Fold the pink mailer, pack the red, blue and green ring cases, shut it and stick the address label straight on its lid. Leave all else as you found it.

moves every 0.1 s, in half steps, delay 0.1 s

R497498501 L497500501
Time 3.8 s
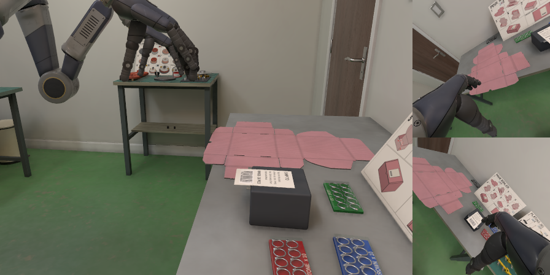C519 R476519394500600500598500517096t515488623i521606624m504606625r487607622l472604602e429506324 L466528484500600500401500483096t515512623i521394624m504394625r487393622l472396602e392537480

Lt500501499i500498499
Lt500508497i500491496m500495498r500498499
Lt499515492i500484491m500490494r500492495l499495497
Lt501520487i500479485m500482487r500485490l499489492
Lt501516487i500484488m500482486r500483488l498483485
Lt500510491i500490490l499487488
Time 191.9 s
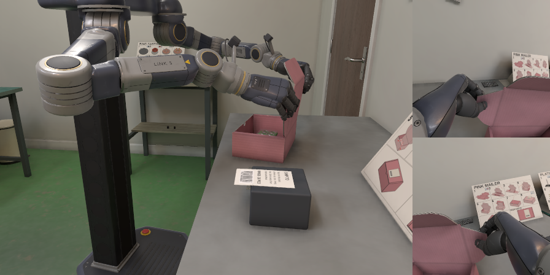C519 R550546447556564552577481440000t515539624i521553626m504553625r487552622l472550609e433523396 L579546517501564423403519514000t515460624i520446626m504447625r487448622l472450609e510519626

R497500501500502500500 L496500499500498500500
R492500505500512500500 L489500500500488500500
R486498510498524499500 L482500502501476498500e470604478
R484500513498532499500 L480500503501468498500
R484500515501536498500 L478502502498462499500
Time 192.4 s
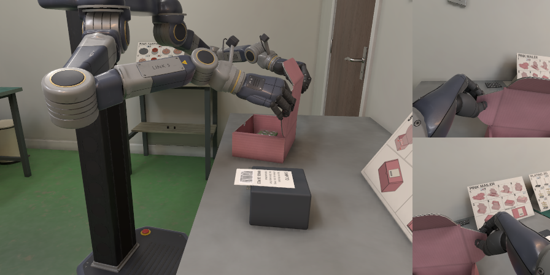C519 R548546448562565544569480431000t515539624i521553626m505553625r488552622l472550609e433530399 L578546517511565424402520503000t515460624i520446626m504446626r487448622l472450609e507530624

R480502518503538499500e542560537 L474502501497462501500
R476504523506538500500e548552537 L468504501494462504500
R475504527511536500500e549550540 L464506499490464509500
R476506529515534499500r500495497e551546545 L463506497489466511500t502487495i500508497r501505498
R481508529520532499500e551542547 L466508494487468512500
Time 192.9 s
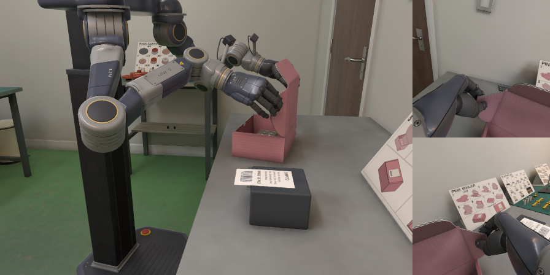C519 R543546452575562524542484410000t515539624i521552625m505553625r488553623l472550609e444546409 L571546518534562429407516468000t515460624i520447625m504446626r487446622l472450609e499553611

R482508530522532500500e550538549 L467510492484468515500
R485510529520532499500e551534551 L470510489484468515500
R489510528518532496500m500498499r501498499e549528553 L473510486482470513500
R494508528519532494500e548526554 L477510483483470511500t501485495i500505498r501503499
R496506526519532494500e541532567 L478508483484468509500
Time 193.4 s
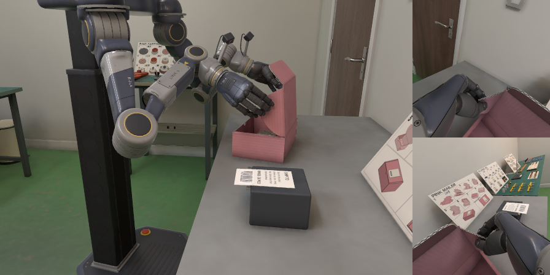C519 R539547459582557511512501401000t515539624i521552625m505553625r488552621l472550609e457556422 L564547517548557433419499441000t515461624i521448625m504447625r487447621l472450609e497563597

R498508527520528493500e521540574 L479510481480470507500
R498510527520524486500e504538570 L481512482474474505500
R498512527522522481500e489538564 L483512483470478506500
R499514525525518479500e474538563 L483514483469480503500
R496518522517512478500e454538553 L483518489472488496500
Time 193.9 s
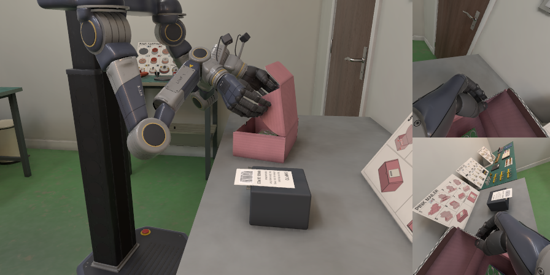C519 R538549464589545499488521403000t515538624i521552625m504554625r488553621l472550609e461565440 L560548513562545436438480425000t515461625i521447625m504446626r487447622l472450609e497567585

R491520518502504477500e430536544 L481522495479496488500e423528507
R485522516496498477500e411536543 L477522498486500482500e409524515
R486520514495496479500e404530549 L480518497490502481500e428512522
R491518512494496483500t504515495i500493497r500496498e403524566 L485514494491504484500t503484494m501506497r501505498e468498533
R492518510495496485500 L487514495492506486500e500486545
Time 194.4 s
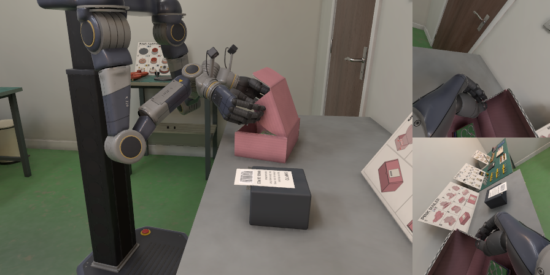C519 R535552466596527494488522403001t514538624i521552625m504555625r488555622l472550609e443574453 L556552514571527435439478424001t514461625i522447625m504444626r487445622l472450609e479573587

R493514512495496485500e386502626 L486514497494506487500
R493514512494496487500e411486605 L485514499495504485500
R492514510493496489500e435484565 L488514498494504487500
R493514508495496490500 L490512498495504490500
R493514508495496490500 L490510498497504490500e502488522
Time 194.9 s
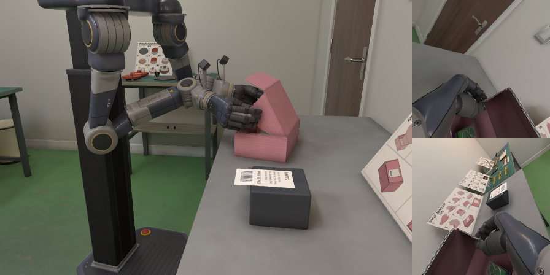C519 R533555467599515493490516402000t515538624i522552625m504555626r487555622l472550609e418574478 L554556515573515434436484425000t515461624i522446625m505445626r488446622l472450609e481569598

R493512508495496492500 L490510498497504490500e488496515
R495512509497496492500 L490510498497504490500e472502511
R493512508497496492500 L489514502497504490500e440510501
R493512508495496492500 L490510498497504492500t503486495r500504498e413518487
R495510507 L492504493498504495500e434514482
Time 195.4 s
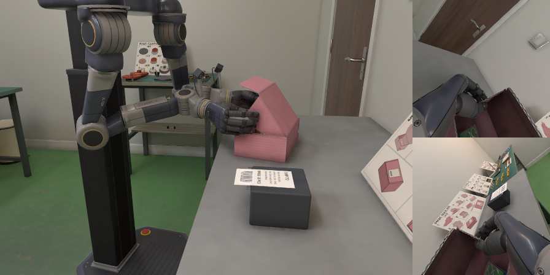C519 R531558468600507493492510401000t515538624i522552625m504555625r487555621l472550609e411572482 L552558516574506433434489426000t515461624i522447625m505445625r488446622l475451609e474568600

R498506506501496498500 Ll495499500e473506492
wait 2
Rt502513496r501497499 Lt504485495l493498501
Rt501506498i499497499m500498499r500499500
Rt500499500i500501500m500501500r500501500
Rt500498500i500502500m500502500r500502500l500502500 Ll492498501
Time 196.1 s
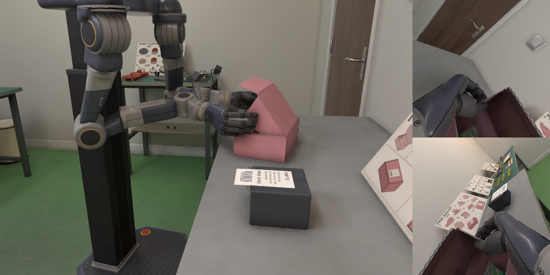C519 R531558468600504493493509401001t516538625i521553625m504555625r487555622l472550609e410571482 L552558516574505433434490426000t515461624i522446625m505445625r487446621l475450609e466570598

Rt500497500i500503500m500503500r500503500
Rt500496500i500503500m500504500r500504500l499504500
Rt500498500
Rt500499500i500502500m500502500r500502500 Lt504485495l492499501
Ri500501499l498504500
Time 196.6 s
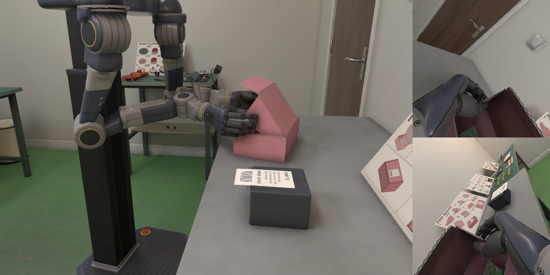C519 R531559468600505494494510401010t516534625i522558626m504560626r487560622l474553609e409571482 L552558516574505433434490426000t516461624i522446625m505445625r487446621l474450609e466571597

Rr500501499l498504500
R500500500l497504501
hold
Rt500499500i500502500m500501500r500501500l498504501
Rt499498500i500503500m500502499r500502501l498512500
Rl498512500
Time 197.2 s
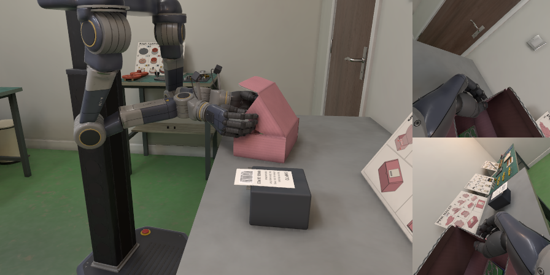C519 R531559469600505495494510401012t516534625i522560625m504561626r487562621l473557610e409571482 L552558516574505433434490426000t516461624i522446625m505445625r487446621l473449610e466571597

Rl498509499
Rt500498500i499502501m500502500r500501500l500502499
R479500505497498501500t500498500r500502500l501499500
R451500511496496505500t500498500m499502500l501498500
R438494506495494507500t500496500i500503500m500502500r500503500l500501500
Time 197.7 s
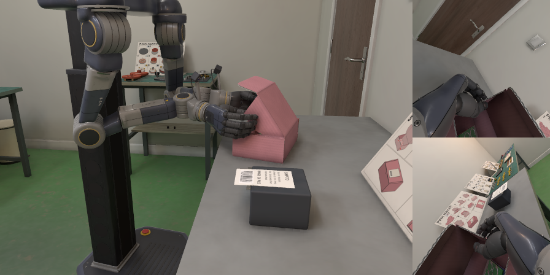C519 R530559469600505495495509401018t515531625i521564626m504565625r487565622l472569609e407570483 L552558516574505433433490426000t516461625i522447625m505445625r487446621l473449610e466571597

R440484495493492508500t500498500i500501499m500500501r500501500l500499500
R452476480490490509500t500495500i500505500m500504501r500504500l500504500
R465468468492490510500t500499500i500501500m500501500r500501500l500501500e450462513
R474466462492492510500t500494500i500506500m500506500r500505500l500506500e461466517
R476464461492492510500t500499500i500501500m500501500r500501500l500501500 L498504499
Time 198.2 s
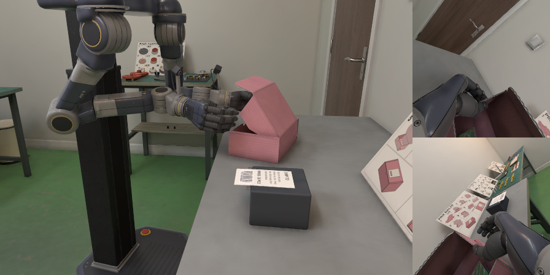C519 R516554467599514503503502400027t515526625i521568626m504568626r487568622l472570609e389559486 L552558515573505432433490427000t516461625i522447625m505446625r487446621l473449610e466571598

R483466461489486513500t500494500i500506500m500506500r500506500l500506500 Li499505498m500504498l493500499
R489466462483482517500t500499500i500501500m500500499r500501500l500501500
R498466465480480518500t500495500i500505500m500505500r500505500l500505500
R506470472480480518500t500499500i500501500m500501500r500500499l500501500
R515478478480478518500t500496500i500504500m500504500r500504500l500504500
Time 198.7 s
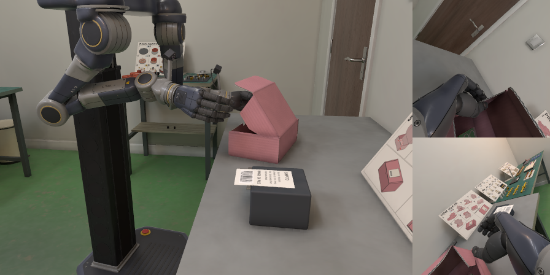C519 R512545456595529514517491402036t515521625i521573626m504572625r487573622l472575609e385556486 L552558515573505432433490427000t516461625i521447625m505446625r487446621l473449609e466570598

R518482481480478520500t500499500i500501500m500501500r500501500l500501500
R519482484480478520500t500497500i500503500m500503500r500503500l500503500
R521482484480478520500t500499500i500501500m500501500r500501500l500501500
R521482484480478518500t500497500i500502500m500502500r500502500l500502500
R520482486480478518500t500499500i500501500l500501500
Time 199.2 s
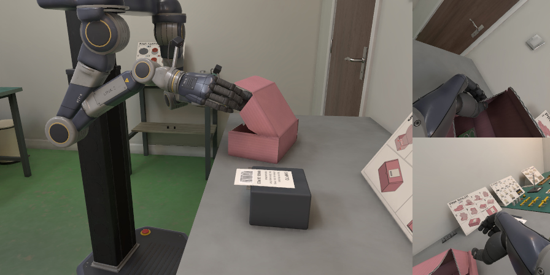C519 R516541451584549526540478411044t515518625i521576626m504576625r487577622l473579609e400569471 L552558515573505432433490427000t516461625i521447625m505446625r487446621l473449609e466570598

R520482486480478520500t500498500i500502500m500502500r500502500l500502500
R520482486478476519500i500501500m500501500l500501500
R520482486478476518500t500498500i500502500m500502500r500502500l500501500
R521482489480478518500i500501500m500501500
R523482496480480520500t500498500i500501500m500501500l500501500 Lt503485494i500504499l492500501
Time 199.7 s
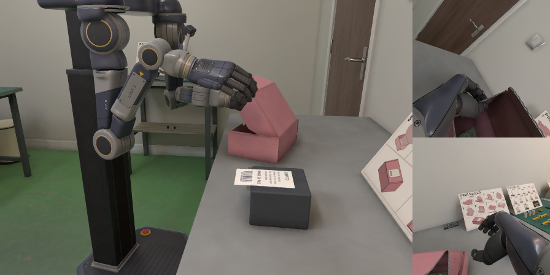C519 R522536448567567531563471428048t515516625i521578626m504579625r487579622l473581609e434576470 L552558515573505432433490427000t516461625i521447625m505446625r487446621l473449609e466570598

R523482502477480521500i500501500m500501500l500501500
R526482516477482521500r500501500l500501500
R529482532479486522500l500501500
R531482554478488524500
R536482575476492525500
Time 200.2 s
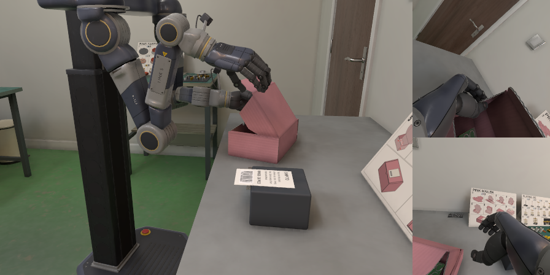C519 R528533449549583527578472444051t514514625i521580626m504580625r487580622l473582609e465569467 L552558515573505432433490427000t516461624i522447626m505446625r487446621l472448610e466570598

R540482588474496524500
R539482594474496524500e561454549
R539482594476496523500e548450593
R537484595476496523500e530448614
R532500596482496525500e511458596
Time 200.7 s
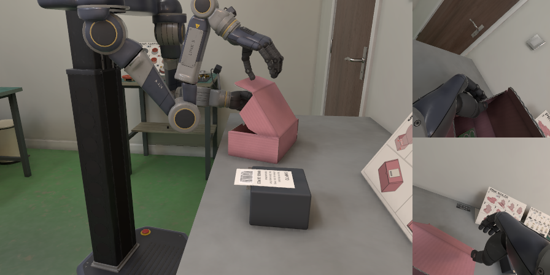C519 R539528473524597506588481456051t514514625i521580626m504580625r487581622l473583609e482557479 L552558515573505432433490427000t516461624i522447626m505446625r487446621l472448610e466570598

R526520589490498526500e499470570
R517522558496500518500e495484541
R505510521 Lm500504499l494501499
hold
hold
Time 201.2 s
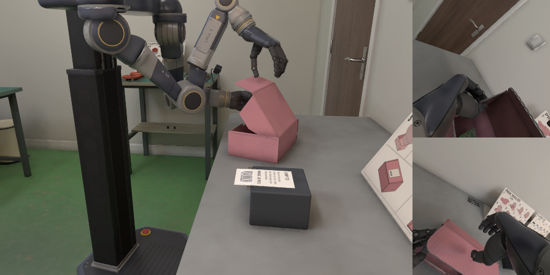C519 R544531491505600497591494459051t514514625i521580626m504580625r487581622l473583609e484550496 L552558515573505432433490427000t516461624i522447626m504446625r487446621l472449610e466570598

hold
hold
R488514498504506506500e488502521
R479532499507512511500e473506537
R480540501505508508500e466512532
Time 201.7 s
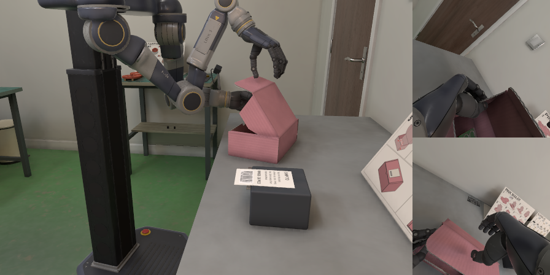C519 R543532491504600498590496457051t514514625i521580626m504580625r487581622l473583609e482550497 L552558515573505432433490427000t516461624i522447626m504446626r487446621l473449609e466570598

R489542500502504505500t501499500i500501500m500501500r500501500l500501500e466516521
R497546497503502510500t500497500e473512515
R501546496505500510500t500498500i500499500m500499500r500499500l500499500e480506514
R499536497497500497500i500499500m500499500e467522503
R493526502490500481500
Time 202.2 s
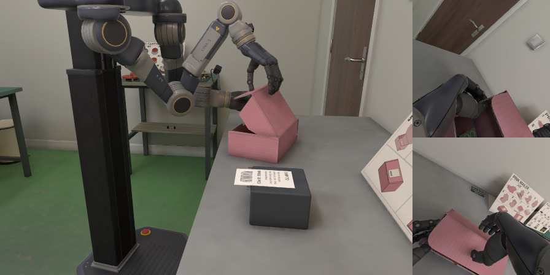C519 R541544491495600503588506453052t515513624i521580626m504581625r487581622l473583609e475553504 L551558516573505432433490427000t515461624i521447625m504446626r487446621l474449609e466570598

R493514502491500484500 Li499503499m500504498l491500501
Rt500501500
Rt500502500
hold
hold
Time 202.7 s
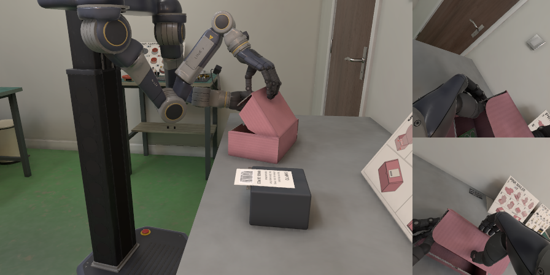C519 R541547491504600498588496453052t515513624i521580626m504580625r487580622l473582609e469558503 L551558516573505432433490427000t515461624i521447626m504446626r487446621l473448610e466570598

Rt500502500 Lt502489496i500502499m500503498r501503499l496500500
Lt501497499i500501500m500501500r500501500l498500500
Rt500503501 Lt500501500i500499500m500499500r500499500l500499500
Lt500502500i500498500m500498500r500498500l499496500
Lt500503500i500496500m500496500r500496500l500496500
Lt500504500i500494500m500495500r500496500l500496500
Rt501504500 Lt500503500i500495500r500495500l500492500
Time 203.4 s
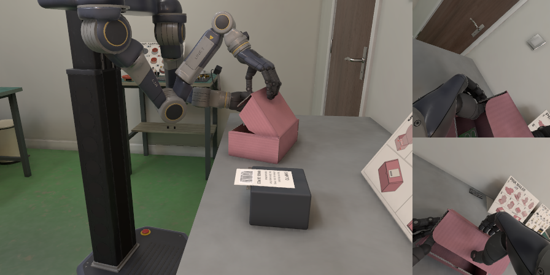C519 R541547491504600498588496453052t515513625i521580626m504580625r487580622l473582609e469558503 L552558515573505432433489427003t515463624i521446626m504444626r487444622l473446610e466570598

Rt501504499 Ll500494500
Lr500499500l499495499
hold
Ll499499500
hold
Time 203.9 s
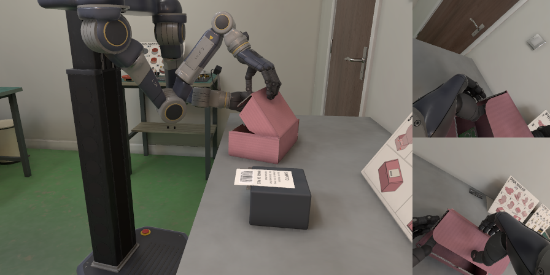C519 R541547491504600498588496453051t515513624i521580626m504580625r487580622l473582609e469558503 L552558515573505432432489427012t515467624i521440626m504439626r487439622l473437609e466570598

Lt500502500i500498500m500498500r500498500l500498500
Rt501504500
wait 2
Rt501505500 L494500504503502499500t500502500i500498500m500498500r500498500l500498500
L477498526513512499500e522468566
L466494549523520500500i500498500e546430616
R500500500 L479486562527522502500e555402626
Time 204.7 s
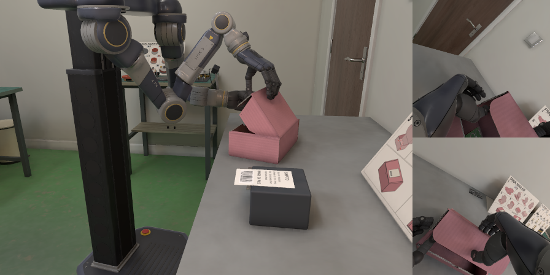C519 R541547491504600498588496453051t515514624i521580626m504580625r487580622l473582609e469558503 L548558519569509428428495431019t515470624i521436626m504436626r487436622l473434609e468567604

L498480563527524502500t500499500i500501500m500501500r500501500l500501500e539390611
Ri499498500m500499500 L516476559528524500500i500501500e518386594
Ri499498499 L528474556528524500500t500498500e509382578
L535476543528524500500t500499500i500501500m500501500r500501500e509392557
L538478529529524498500e506418536
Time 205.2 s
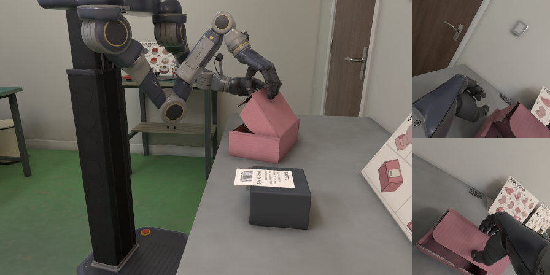C519 R541547491504600498588496453051t515514624i520580625m504580625r487580622l473582609e469558502 L551554536551530419414510449017t515469624i521437626m504437626r487436622l473434609e477537633

L539482515527524495500e513438522
Ri501499500 L541486505527524495500e527444512
L543488499527524497500e538444506
Rm500499499 L543488495527524497500e544442502
L541488492527524495500e550436498
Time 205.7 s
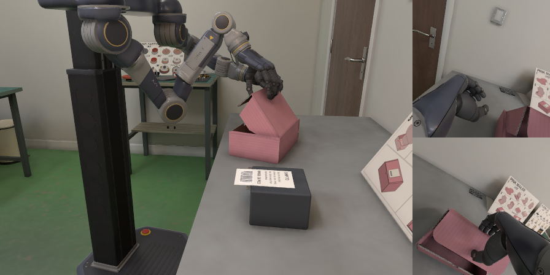C519 R541547491504600498588496453050t515514624i521579625m504580625r487580622l473582609e469558502 L562551538533550420406522476016t515469624i521438626m504437626r487437622l473434609e483518639

Rt502504500i500499501 L543488493527526495500
Rm500499500 L543488493526526495500
L542486490526524495500
L538490489526524495500
L537492488526526495500
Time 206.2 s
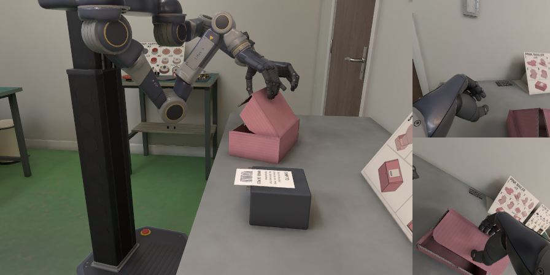C519 R541547491504600498588496453050t515514624i521579626m504579625r487580622l473582609e469558503 L574548536516569429405529506016t515469624i521438626m504437626r487437622l473434609e498496635

L531494486524528494500
Rm500500501 L526496482521528495500
L520498480519530494500e534486472
Rt501504499 L517500478517532494500e532508478
Ri500499499 L513504477515532493500e531518480
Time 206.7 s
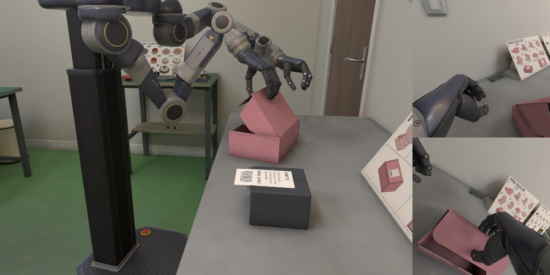C519 R541547491504600498588496453050t515514624i521579626m504580626r487580622l473582609e469558502 L581548532502582442413530539016t515469624i521438626m504437626r487437622l473434609e509484626

L507506475515532493500e532520478
L504506472513532494500e533520476
L502508471513534494500
Rt501505500m500499499 L501508470511534493500
L499508470510534495500
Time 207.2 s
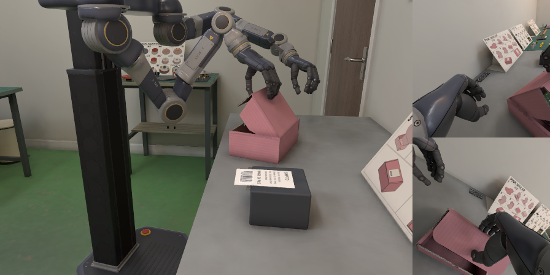C519 R541547491504600498588496453051t515514624i521579625m504580626r487580622l473582609e469558502 L583550526490589455432527568016t515469624i521438626m504437626r487437622l473434609e518488620

L497508467510534495500
Ri500499501 L497508467511534493500e534524461
Rt501505501 L497510469511534493500e533524459
L499510470510534495500e533520453
L499510470512534496500
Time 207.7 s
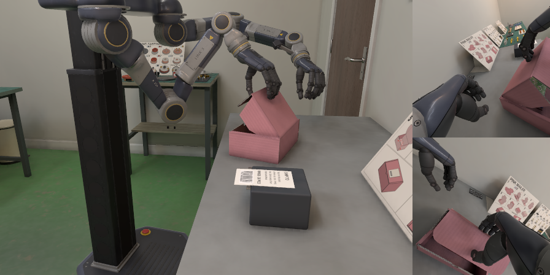C519 R541547491504600498588496453050t515514625i521580626m504580625r487580622l473582609e469558502 L583554518482593469459522589016t515469624i521438626m504437626r487437622l473434609e527494610

L497510467513534494500
Rm500499500 L496508466511534493500
Rt500504499m500500501 L495508468510536495500
L497510469510536495500
Ri500499499 L497510467511534493500
